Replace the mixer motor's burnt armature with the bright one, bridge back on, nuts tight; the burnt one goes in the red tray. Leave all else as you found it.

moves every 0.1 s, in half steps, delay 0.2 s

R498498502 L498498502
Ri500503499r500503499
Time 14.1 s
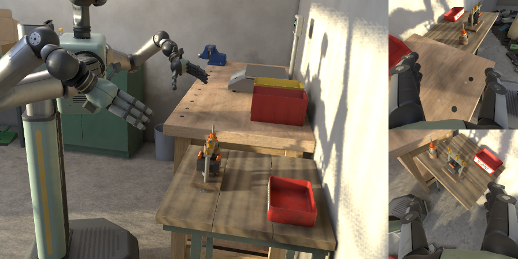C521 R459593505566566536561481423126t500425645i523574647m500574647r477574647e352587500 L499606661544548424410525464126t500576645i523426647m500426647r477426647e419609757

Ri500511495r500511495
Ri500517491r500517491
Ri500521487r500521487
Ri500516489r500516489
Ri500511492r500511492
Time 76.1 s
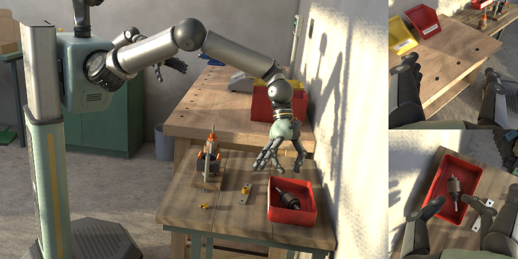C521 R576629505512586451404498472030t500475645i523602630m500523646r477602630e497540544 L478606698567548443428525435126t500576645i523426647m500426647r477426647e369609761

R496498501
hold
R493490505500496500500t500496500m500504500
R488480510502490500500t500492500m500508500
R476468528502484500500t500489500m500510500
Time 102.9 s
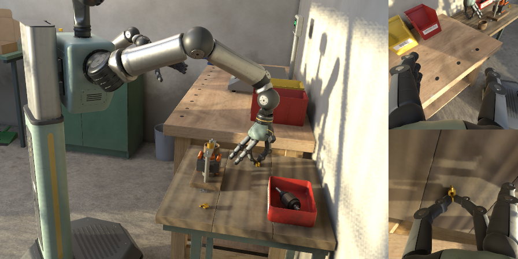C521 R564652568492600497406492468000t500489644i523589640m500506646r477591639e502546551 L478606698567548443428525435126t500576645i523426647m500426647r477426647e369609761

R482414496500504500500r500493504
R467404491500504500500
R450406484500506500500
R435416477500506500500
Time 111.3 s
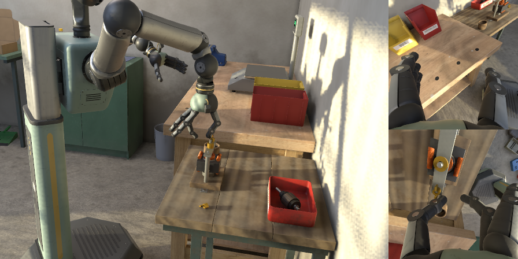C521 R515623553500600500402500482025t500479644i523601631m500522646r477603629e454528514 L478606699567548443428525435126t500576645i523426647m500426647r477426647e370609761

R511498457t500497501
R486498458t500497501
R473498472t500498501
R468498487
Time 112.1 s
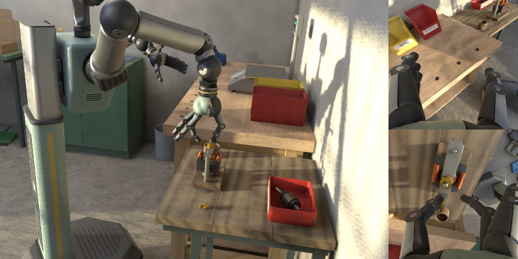C521 R514623544501600500402501482035t500469646i523601631m500522646r477603629e448528512 L478606698567548443428525435126t500576645i523426647m500426647r477426647e369609761

R483500511t500512497
Rt500514497
Rt500515496
Rt500516496
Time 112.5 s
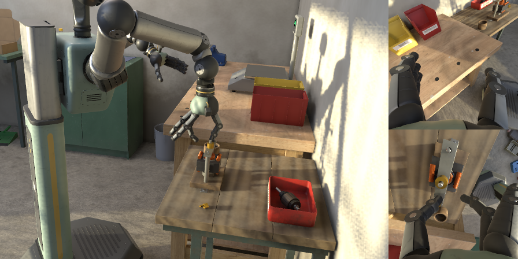C521 R513623544502600500402501483035t500469646i523601631m500522646r477603629e448528511 L478606698567548443428525435126t500576645i523426647m500426647r477426647e370609761

Rt500516496
Rt500516496
Rt500517496
Rt500517495
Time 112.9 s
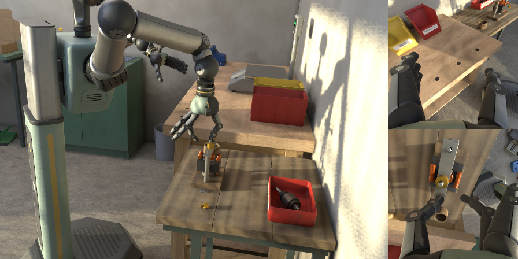C521 R513623545502600499401501483032t500472646i523601631m500522646r477603629e448528511 L478606698567548443428525435126t500576645i523426647m500426647r477426647e369609761

Rt500517495
Rt500517495
hold
Rt500517494
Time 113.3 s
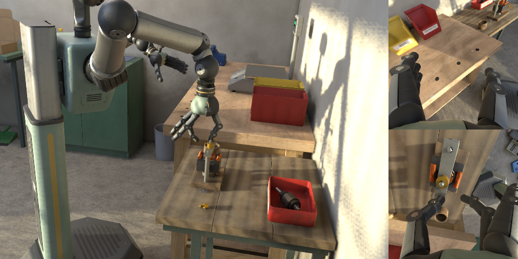C521 R513623545502600499401501483030t500474646i523601631m500522646r477603629e448528511 L478606698567548443428525435126t500576645i523426647m500426647r477426647e369609761

Rt500518494
R488498508t500514495m500503501
R496498501t500510495m500507500
R505498495t500504496m500510500
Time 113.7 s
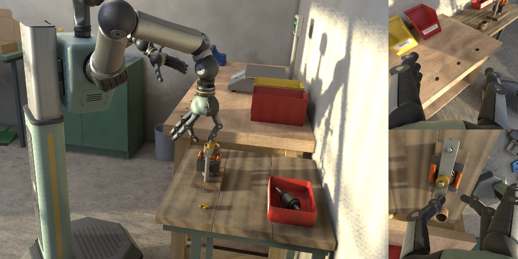C521 R513623545501600500402501483029t500476645i523601631m500522646r477603629e448528511 L478606698567548443428525435126t500576645i523426647m500426647r477426647e369609761

R517494497t500500497
R522490500t500494499m500505500
R516482501t500488502
R505474497500504498500t500488503
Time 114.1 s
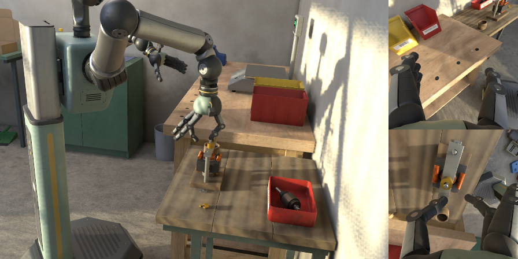C521 R516622544500600500402500481036t500478641i523601631m500532646r477603629e451528513 L478606698567548443428525435126t500576645i523426647m500426647r477426647e369609761

R497478487503514496500t500490503
R493488476506522493500
R494498460508530491500
R495506444510534490500
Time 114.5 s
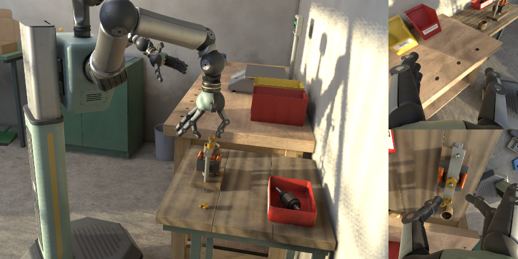C521 R517618541503600502400503491048t500467644i523601631m500532646r477603629e447527511 L478606698567548443428525435126t500576645i523426647m500426647r477426647e369609761

R495512436510534490500
R493514433510534490500
R494516431512534492500
R494520431512534492500
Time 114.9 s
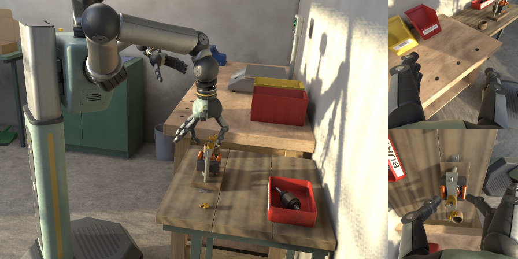C521 R516621528512599508402510517049t500466645i523601630m500532646r477603629e436532505 L478606698567548443428525435126t500576645i523426647m500426647r477426647e370609761

R494522431512534492500
R492524429514534493500
R494528431513534495500
R493530433513534495500
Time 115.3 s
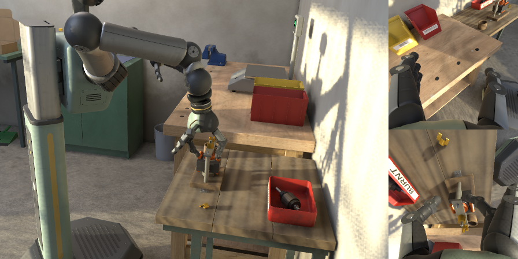C521 R515626513520597514410512543049t500466645i523601630m500532646r477603629e427538501 L478606698567548443428525435126t500576645i523426647m500426647r477426647e370609761

R495532436515534495500
R494536440517532495500
R495540446517532495500
R495542456517532495500
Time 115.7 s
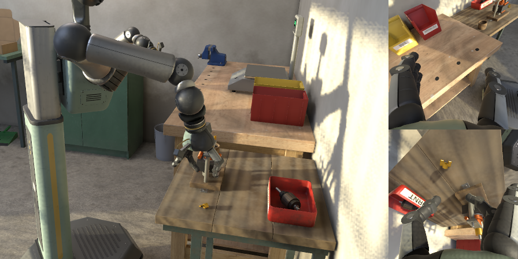C521 R515633499527594519424508565049t500466645i523601630m500532646r477603629e422545498 L478606698567548443428525435126t500576645i523426647m500426647r477426647e370609761

R494544468517530497500
R496544481513526497500
R497532493507516497500
R498518500
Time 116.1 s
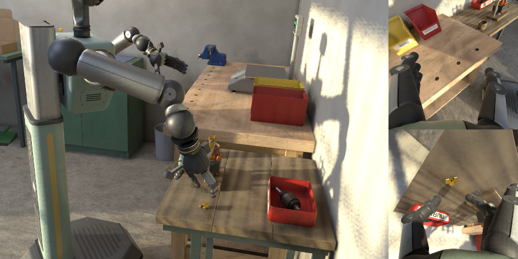C521 R514643492534591524441501581049t500466645i523601630m500532646r477603629e419554495 L478606698567548443428525435126t500576645i523426647m500426647r477426647e370609761

R498506502500500500500
hold
hold
hold
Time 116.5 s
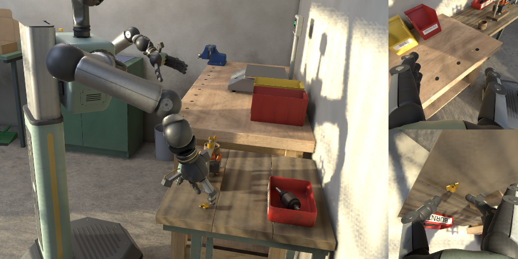C521 R514646492535590524443500582049t500466645i523601630m500532646r477603629e419555494 L478606698567548443428525435126t500576645i523426647m500426647r477426647e370609761

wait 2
R498506500t500503500i500501499m500497500
R498514502500502500500t500505500m500495500
R500522502
R500524502t500505500i500502498m500496500
R498522500i500502498m500495499r500499501
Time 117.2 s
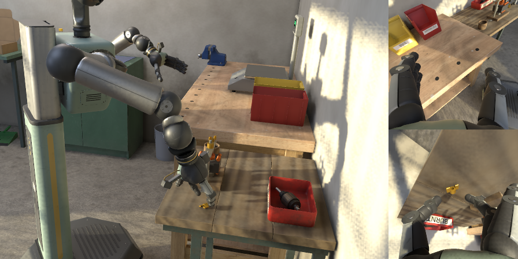C521 R514648492535591524443500582044t500468645i523600631m500529646r477603629e419557494 L478606698567548443428525435126t500576645i523426647m500426647r477426647e370609761

R496516499t500501500m500499500r500500501
Rt500502500m500498500
R498500502t500505499i500501499m500494499r500497502
Rt500501500i500504496m500500501r500499500
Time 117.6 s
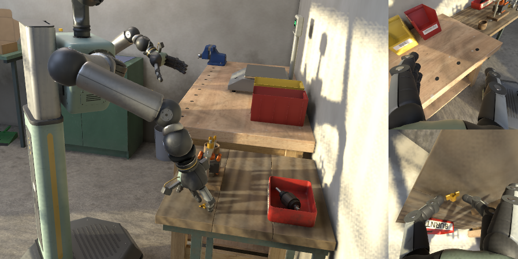C521 R514653492535591524443500582037t500472645i523600632m500526646r477603629e420558494 L478606698567548443428525435126t500576645i523426647m500426647r477426647e370609761

Ri500504496r500503497
Rt500501501i500504497m500500501r500504496
Rt500504500m500496500
Rt500505500m500495500
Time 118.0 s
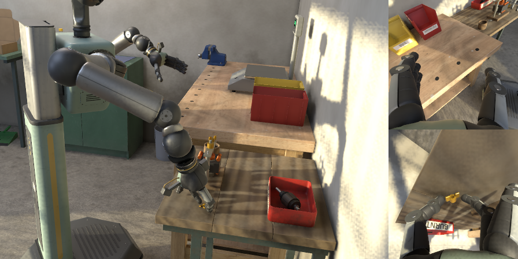C521 R514653492535590524443500582033t500473645i523599632m500524646r477599632e420558494 L478606698567548443428525435126t500576645i523426647m500426647r477426647e370609761

Rt500505500m500495500
Rt500505500m500495500
Rt500505500m500495500
Rt500501500m500495500
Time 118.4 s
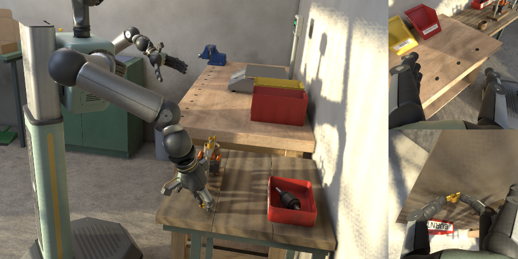C521 R514653492535590524443500582024t500477645i523602629m500519647r477598633e420558494 L478606698567548443428525435126t500576645i523426647m500426647r477426647e370609761

Rm500494500
Rm500494499
Rm500493499
Rt500501499m500493499
Rm500493499
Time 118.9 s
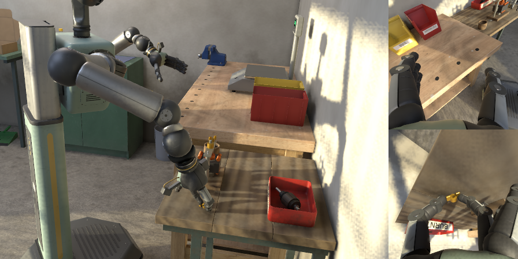C521 R514653492535590524443500582022t500477646i523603629m500516647r477598633e420558494 L478606698567548443428525435126t500576645i523426647m500426647r477426647e370609761

Rm500492499
Rt500501500m500492499
Rm500492499
Rm500491499
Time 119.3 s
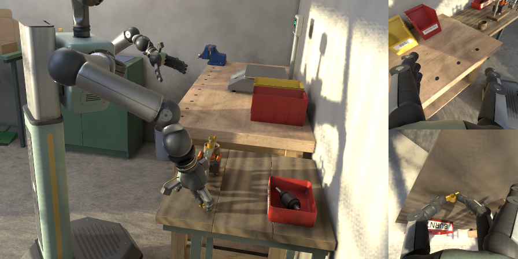C521 R514653492535590524443500582020t500476645i523603629m500514648r477598633e420558494 L478606698567548443428525435126t500576645i523426647m500426647r477426647e370609761

Rt500507498i500499501m500491496r500504497
Rt500513496i500495504m500485493r500501499
Rt500517494i500494505m500479489r500497502
Ri500494505r500494505
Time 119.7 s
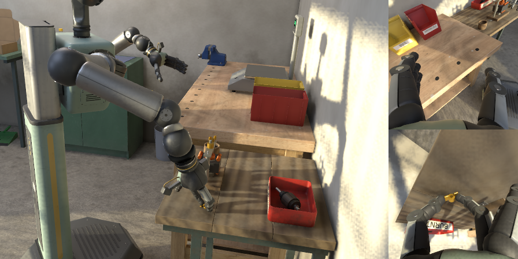C521 R514653492535590524443500582019t500475646i523601630m500512648r477600632e420558494 L478606698567548443428525435126t500576645i523426647m500426647r477426647e370609761

Rt500515495i500494505r500494505
Ri500494505m500478489r500493505
Ri500493505
hold
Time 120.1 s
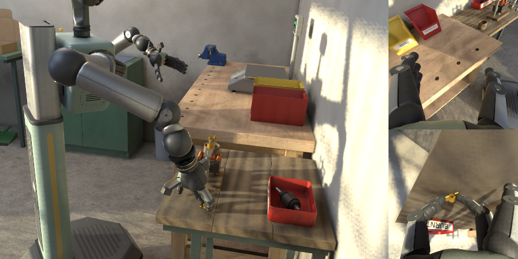C521 R514653492535590524443500582019t500476645i523594636m500512648r477593637e420558494 L478606698567548443428525435126t500576645i523426647m500426647r477426647e370609761

R498500500r500495503
R498498500i500496502r500495503
R498496500
R498494502t500512496i500495503m500480490r500496502
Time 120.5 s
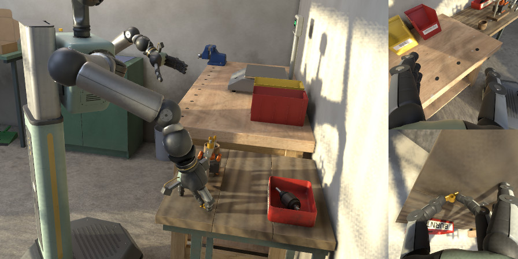C521 R514653492535590524443500582019t500476645i523588640m500512648r477587641e420558494 L478606698567548443428525435126t500576645i523426647m500426647r477426647e370609761

R498492502t500508498i500494503m500486494r500496502
R498492500t500506498i500496502m500488494
R498494500r500498501
R498494500i500498501m500487494
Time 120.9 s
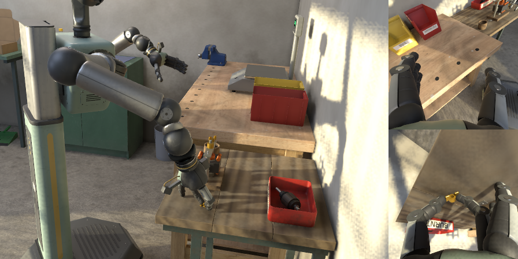C521 R514652492535591524443500582019t500477645i523582644m500513648r477582643e420558494 L478606698567548443428525435126t500576645i523426647m500426647r477426647e370609761

R498492502t500506499
hold
R496494499
R496494499
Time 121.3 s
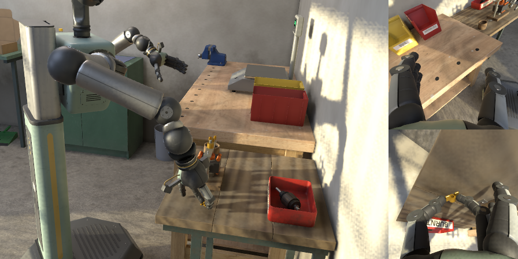C521 R514651492535591524443500582019t500476645i523580644m500513648r477582644e420557494 L478606698567548443428525435126t500576645i523426647m500426647r477426647e370609761

R498494500
R498494500
R498494500
hold
